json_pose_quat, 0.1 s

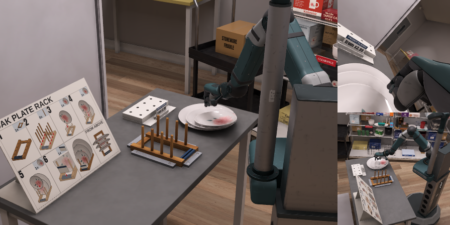R 582 350 68, 33 21 -92, 78 49 39, 0, tips 21 44 80, 17 47 124, 6 44 74. Base. Camera -1222 312 939, 89 10 -45, 11 -99 0
{"arm": {"position": [0.582, 0.350, 0.068], "rotation": [0.096, 0.472, 0.858, 0.176], "gripper": 0.000, "thumb": [0.021, 0.044, 0.080], "index": [0.017, 0.047, 0.124], "middle": [0.006, 0.044, 0.074]}, "base": [0.000, 0.000, 0.000]}

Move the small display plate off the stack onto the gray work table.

{"arm": {"position": [0.577, 0.347, 0.085], "rotation": [0.096, 0.473, 0.858, 0.175], "thumb": [0.021, 0.045, 0.080]}}
